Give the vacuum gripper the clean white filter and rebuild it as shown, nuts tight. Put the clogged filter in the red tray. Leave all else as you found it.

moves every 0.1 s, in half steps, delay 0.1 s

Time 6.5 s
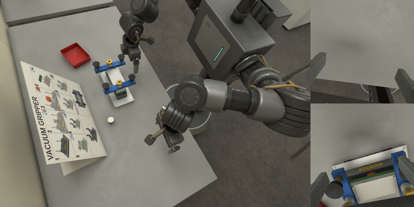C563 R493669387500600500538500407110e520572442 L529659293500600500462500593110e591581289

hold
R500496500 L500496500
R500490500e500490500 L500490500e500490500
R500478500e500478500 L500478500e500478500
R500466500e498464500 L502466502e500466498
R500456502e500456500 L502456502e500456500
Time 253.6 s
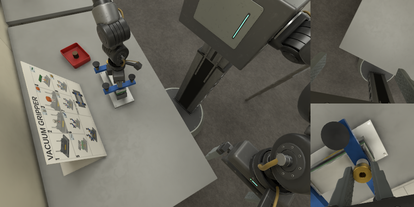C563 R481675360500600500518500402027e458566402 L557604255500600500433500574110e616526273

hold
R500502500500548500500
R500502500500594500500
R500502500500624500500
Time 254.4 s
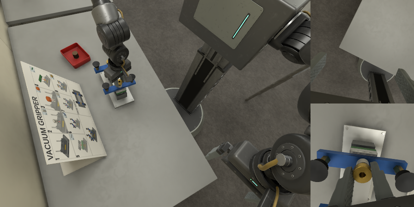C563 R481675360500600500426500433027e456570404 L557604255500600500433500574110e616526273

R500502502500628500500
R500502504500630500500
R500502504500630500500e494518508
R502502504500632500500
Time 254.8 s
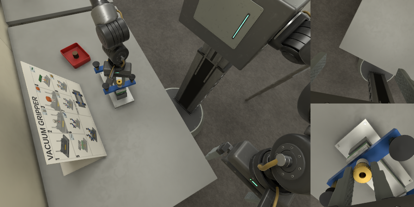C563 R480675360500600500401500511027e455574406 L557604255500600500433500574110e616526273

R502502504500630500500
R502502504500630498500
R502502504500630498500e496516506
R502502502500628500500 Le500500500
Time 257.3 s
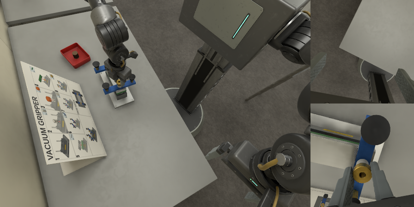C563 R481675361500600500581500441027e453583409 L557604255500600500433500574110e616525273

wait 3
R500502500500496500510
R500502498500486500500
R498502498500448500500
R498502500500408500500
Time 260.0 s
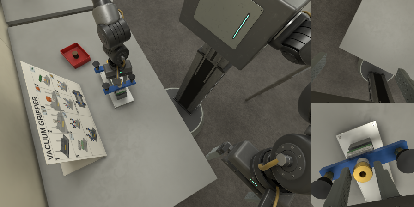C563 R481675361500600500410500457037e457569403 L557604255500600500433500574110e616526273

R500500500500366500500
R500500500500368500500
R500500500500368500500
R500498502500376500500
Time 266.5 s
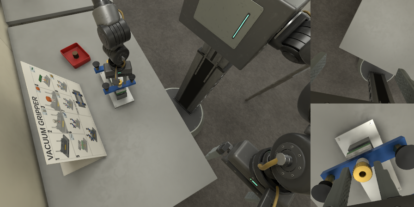C563 R481675360499600500410500456037e457568402 L557604255500600500433500574110e616525273

R500500502500368498500
R498500502500366500500e500500500
R500500500500366500500
R500498500500368500500
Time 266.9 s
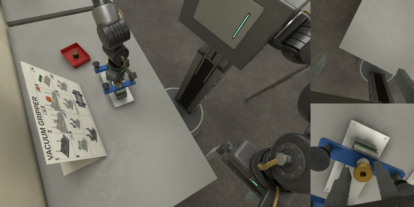C563 R481675361500600500476500403037e457568403 L557604255500600500433500574110e616525273

R500500500500376500500
R502500500500416500500
R500500500500462500500
hold
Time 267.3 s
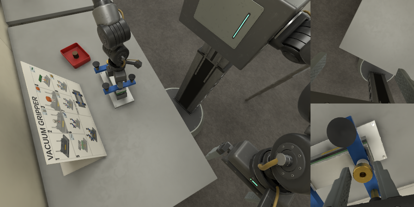C563 R481675361500600500534500406037e458566402 L557604255500600500433500574110e616525273

hold
hold
R500500500500504500480
R502500500500512500500
R502500500500550500500
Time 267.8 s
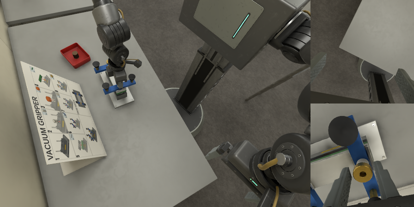C563 R480675361500600500533500405037e458567402 L557604255500600500433500574110e616525273

R500500502500590500500
R500500502500620500500
R500500502500630500500
R500500502500632500500
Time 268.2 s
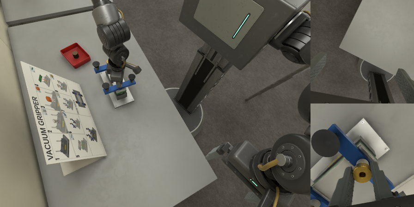C563 R481675360500600500474500403026e456570404 L557604255500600500433500574110e616525273

R500500502500632500500e493518510
R500500502500632500500
R500500504500632500500
R500500504500632500500e496518506
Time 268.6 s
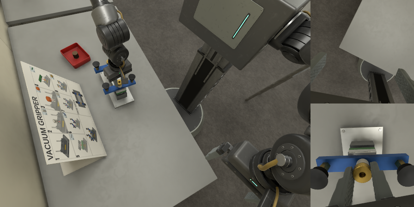C563 R481675360500600500414500448026e455573405 L557604255500600500433500574110e616525273

R500500504500632500500
R502500504500632500500
R502500504500632500500
R502500504500632500500e496520508
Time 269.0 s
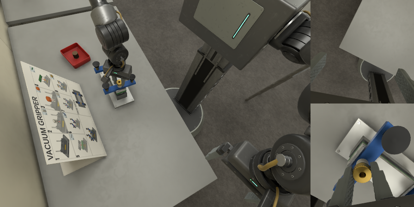C563 R480675360500600500406500533026e454577407 L557604255500600500433500574110e616525273

R502500504500632500500
R502500504500630500500
R502500504500632500500e498514504 Le500498498
R502500502500632500500e500502500
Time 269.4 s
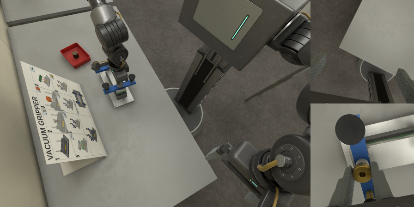C563 R480675360500600500475500597026e453581409 L557604255500600500433500574110e616526274

R502500502500632500500e500492498
R502500502500632500500
R502500502500632500500
R502500502500632500500e500498498 Le500502500
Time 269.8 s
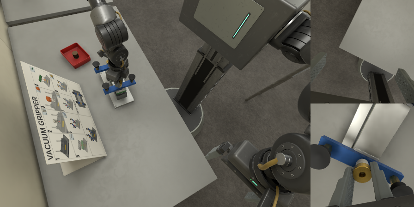C563 R480675360500600500559500581026e453582409 L557604255500600500433500574110e616526273

R502500502500632500500e502490496 Le502502500
R502500502500632500500
R502500500500632500500
R502500500500630500500e500504500
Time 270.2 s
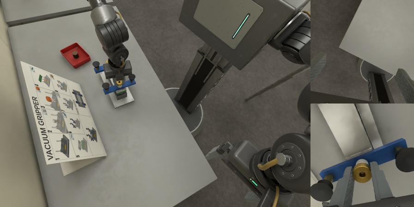C563 R480676361500600500598500517026e453581409 L557604255500600500433500574110e616526273

R502500500500624500500e500490496
R500500500500584500500
R500500500500538500500
hold
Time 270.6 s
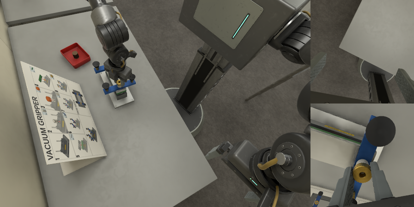C563 R481676361500600500583500444026e454581408 L557604255500600500433500574110e616526273

hold
hold
R500500500500498500511
R500500500500488500500
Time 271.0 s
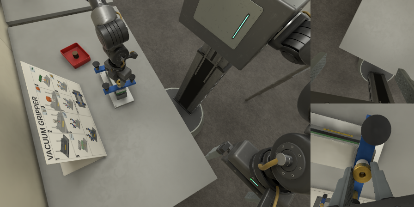C563 R481676361500600500581500442026e454581408 L557604255500600500433500574110e616526273

R500500500500450500500
R500500500500408500500e502486496
R500500500500380500500
R500500502500370500500e502476496
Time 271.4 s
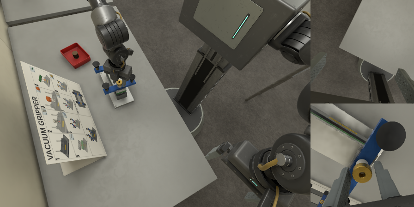C563 R480676360500600500599500488037e454580408 L557604255500600500433500574110e616526273

R502500502500368500500
R500498500500366500500
R500500500500366500500e504478494
R500500500500368500500
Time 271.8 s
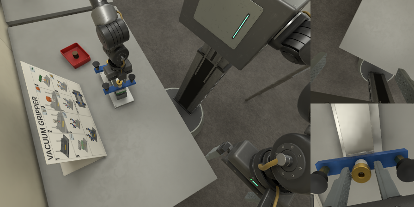C563 R481676361500600500580500560037e454577407 L557604255500600500433500574110e616526273

R500500500500368500500
R500500500500368500500e506480492
R500498500500368500500
R500498500500368500500
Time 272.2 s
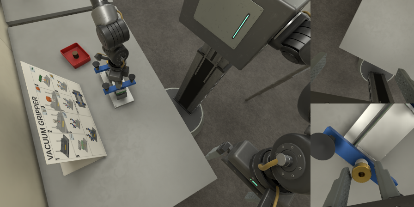C563 R480676361500600500505500600037e455573405 L557604255500600500433500574110e616526273

R502500500500368500500e507478490
R500500500500368500500
R500500500500368500500e502490498
R500500500500370500500
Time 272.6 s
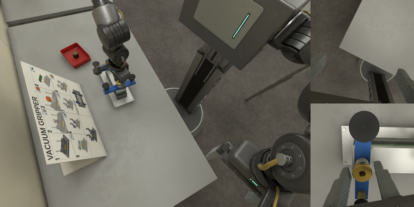C563 R481676361500600500426500568037e457569403 L557604255500600500433500574110e616526273

R500500500498370500500
R500498500500368500500e498502502
R500498502500368500500
R500500502500368500500
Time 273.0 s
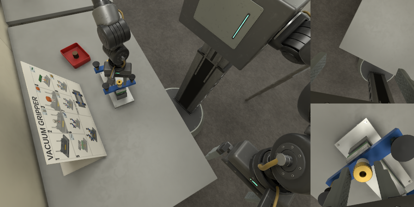C563 R481676361500600500403500476037e457569403 L557604255500600500433500574110e616526273

R498500500500368500500e500502500
R500500500500368500500
R500500500500368500500
R500500500500368500500e500502500
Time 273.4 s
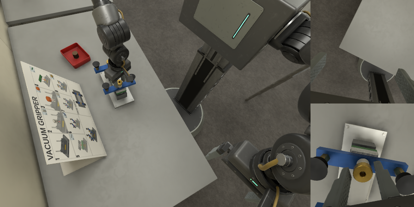C563 R481676361500600500446500416037e457569403 L557604255500600500433500574110e616526273

R500500500500366500500
R500500502500374500500
R500500500500416500500
hold
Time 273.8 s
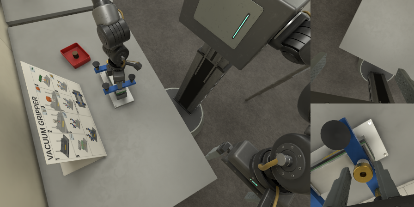C563 R480676361500600500527500404037e457568403 L557604255500600500433500574110e616526273

hold
R500500502500500500500
hold
hold
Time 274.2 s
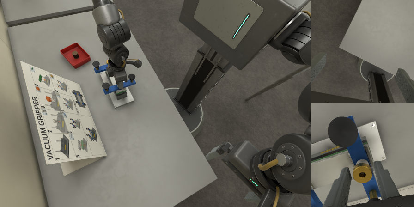C563 R481676361500600500534500406037e457567403 L557604255500600500433500574110e616526273

R500500500500504500480
R500498500500512500500
R500500500500550500500
R500500500500592500500
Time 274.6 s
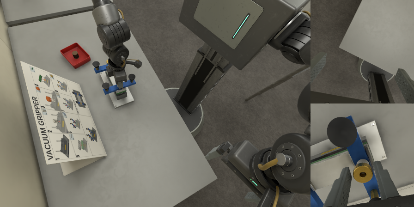C563 R481676360500600500524500403027e457568403 L557604255500600500433500574110e616526273

R500500502500622500500
R500500502500630500500
R500500502500632500500
R500500502500632500500
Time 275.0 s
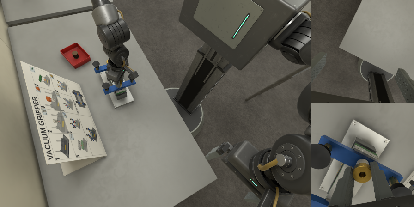C563 R481676360500600500454500411027e456571404 L557604255500600500433500574110e616526273

R500500502500632500500e493518510
R500500504500634498500
R500500504500634498500
R500500504500632500500e494518508
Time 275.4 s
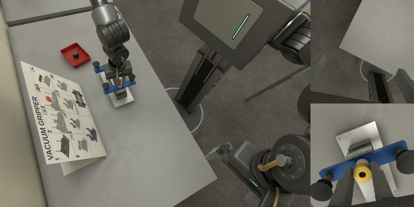C563 R480676360500600500401500489027e454576407 L557604255500600500433500574110e616526273

R502500504500632500500
R502500504500632500500
R502500504500632498500
R502500504500634498500e496516506 Le498500500
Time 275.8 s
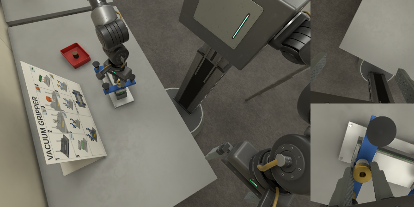C563 R480676360500600500428500569027e454580408 L557604255500600500433500574110e616526273

R502500504500632498500
R502500504500632498500e500502500 Le498500500
R502500502500632500500e500496498
R502500502500632500500
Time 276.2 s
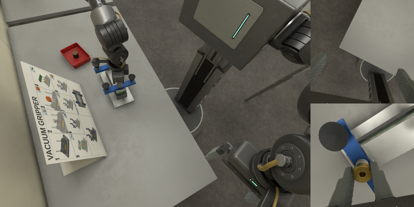C563 R480676360500600500497500600027e453581409 L557604255500600500433500574110e616526273

R502500502500630500500e498510504
R502500502500632500500e500498500
R502500502500632500500e500492498
R502500502500632500500
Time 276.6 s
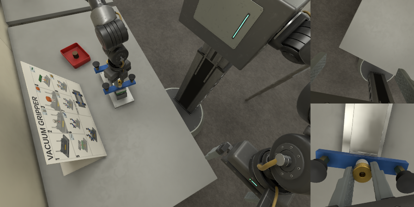C563 R480676361500600500581500559027e454581408 L557604255500600500433500574110e616525273

R502500502500634500500e496512504
R502500502500634500500e500496500
R502500500500632500500
R502500500500624500500e498502500
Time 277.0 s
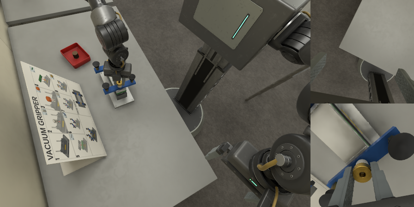C563 R480676361500600500597500475027e454581408 L557604255500600500433500574110e616526273

R500500500500586500500
hold
hold
hold
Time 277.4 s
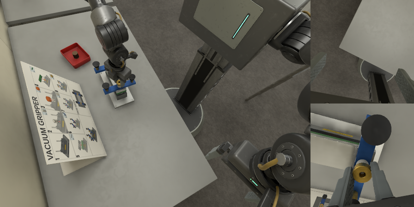C563 R481676361500600500581500441027e453582409 L557604255500600500433500574110e616526273

hold
R500500500500498500510
R500500500500488500500
R500500500500450500500
R500500500500410500500e500484496
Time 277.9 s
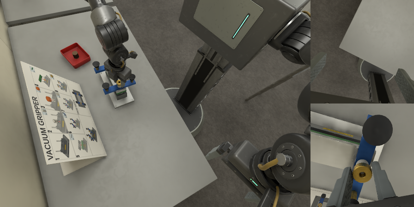C563 R481676360500600500584500445036e453582409 L557604255500600500433500574110e616526273

R500500502500382500500
R500500500500374500500
R502500502500372500500e504484494
R500498500498370500500
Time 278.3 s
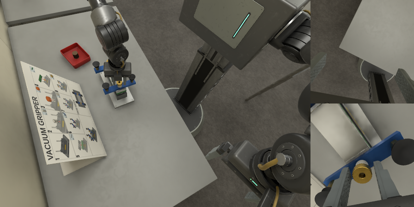C563 R481676361500600500596500528037e454579407 L557604255500600500433500574110e616526273

R500500500500370500500e502478496
R500498500500372500500
R502500500500370500500e507478488
R500500500500370500500
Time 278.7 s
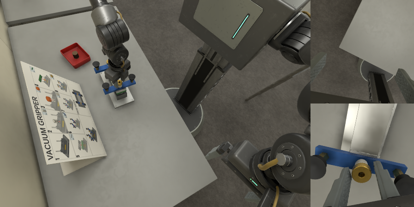C563 R481676361500600500551500586037e455576406 L557604255500600500433500574110e616526273

R500500500500372500500
R500500500500372500500e506480492
R500498500500370500500
R500498500500372500500
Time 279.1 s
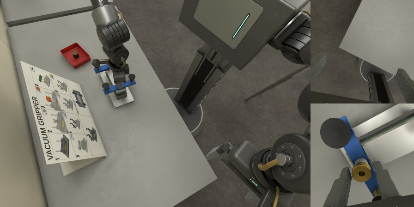C563 R481676361500600500468500595037e456573405 L557604255500600500433500574110e616526273

R500500502500372500500e506480494
R500500500500372500500
R500500500500372500500e500496500
R500500500500370500500
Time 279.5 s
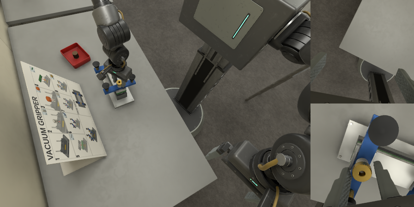C563 R481676361500600501404500528037e457569403 L557604255500600500433500574110e616526273

R500500500500372498500e498502502
R500500500500378500500e498506502
R500500500500418500500
R500500502500462500500
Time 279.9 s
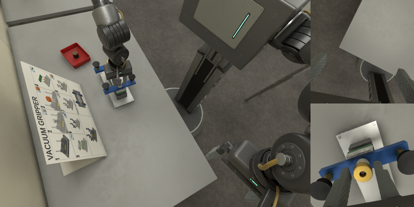C563 R481676360500600500409500459037e457569403 L557604255500600500433500574110e616526273

hold
hold
R500500500
R500500500500504500480
R500500500500506500500
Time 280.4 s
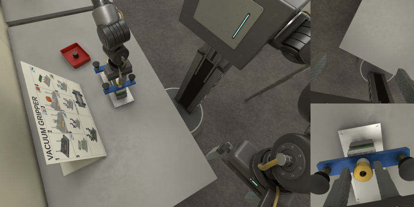C563 R481676361500600500413500451037e457570403 L557604255500600500433500574110e616526273

R500500500500526500500
R502500500500562500500
R502500500500594500500
R502500500500610500500
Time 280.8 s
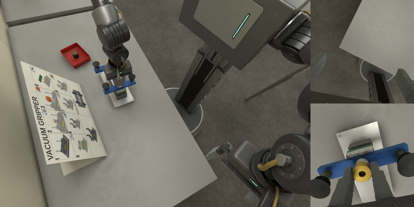C563 R480676361500600500403500475027e456572404 L557604255500600500433500574110e616526273

R502500500500616500500e493514510
R502500500500616500500
R500500500500616500500
R500500500500616500500
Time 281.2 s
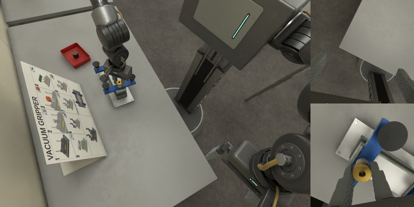C563 R481676361500600500413500549026e455575406 L557604255500600500433500574110e616526273

R500500500500614500500e494514508
R500500502500616500500
R500500502500616500500
R500500502500616500500
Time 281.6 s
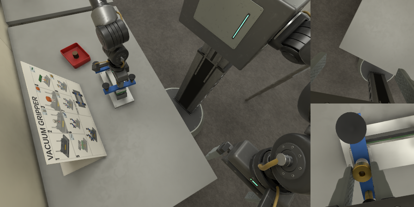C563 R481676360500600500470500595026e454578407 L557604255500600500433500574110e616526273

R500500502500606500500e498510504
R500500502500588500500
R500500502500574500500
R500500502500568500500
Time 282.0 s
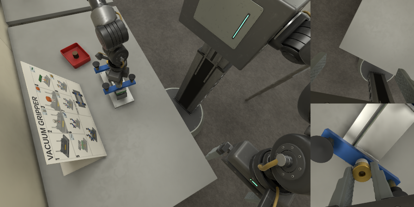C563 R481676360500600500535500594026e454580408 L557604255500600500433500574110e616526273

R500500502500568500500
R500500502500568500500
R500500502500568500500
R500500504500568500500e498500502
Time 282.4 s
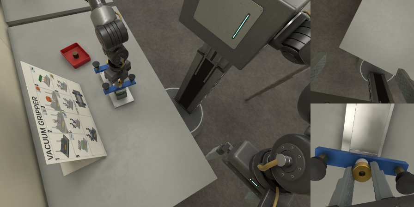C563 R481676360500600500572500569026e453583409 L557604255500600500433500574110e616526273

R500500504500558500500e502486498
R500500502500498500500e500502500
hold
hold
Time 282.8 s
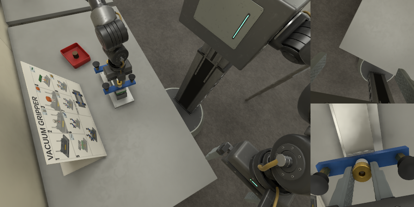C563 R481676360500600500587500550027e453582409 L557604255500600500433500574110e616526273

hold
hold
R502500500500506500500
R502500500500516500500e500492496
R500500500500522500500e502482494
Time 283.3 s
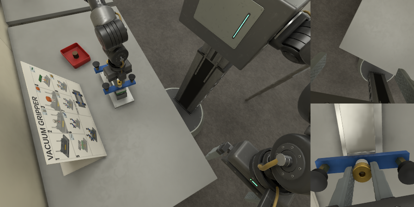C563 R480676360500600500584500555026e453583409 L557604255500600500433500574110e616526273

R500500500500520500500
R500500500500514500500
hold
hold
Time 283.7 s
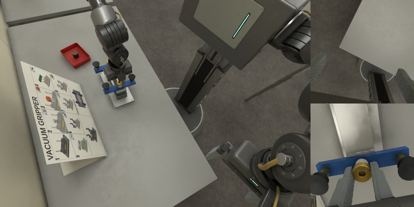C563 R481676360500600499588500547027e454581408 L557604255500600500433500574110e616526273

hold
R500500502500502500530
hold
hold
hold
